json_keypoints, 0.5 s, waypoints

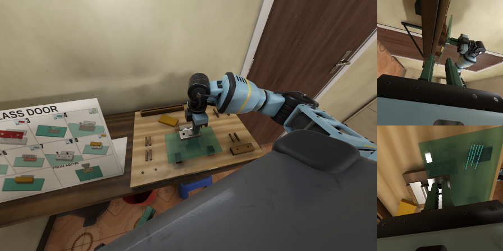R 460 -225 941, 0 0 -100, -99 17 0, 8. L 268 45 886, 64 -77 0, 1 1 100, 24. Base. Head -27 48. Camera 157 -36 1365, 60 -30 -74, -45 -89 0
{"right": {"points": [460.1, -225.8, 1061.5, 474.4, -227.6, 941.5, 446.5, -222.8, 941.5]}, "left": {"points": [191.6, 137.0, 885.5, 268.4, 44.8, 907.9, 268.1, 44.4, 864.0]}, "base": [0.0, 0.0, 0.000], "head": [-0.470, 0.836]}

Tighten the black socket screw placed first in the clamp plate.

{"right": {"points": [460.2, -225.9, 1063.5, 482.1, -226.6, 943.5, 438.9, -223.9, 943.5]}, "left": {"points": [191.9, 137.0, 885.7, 268.6, 44.9, 908.0, 268.4, 44.5, 864.2]}, "head": [-0.468, 0.836]}
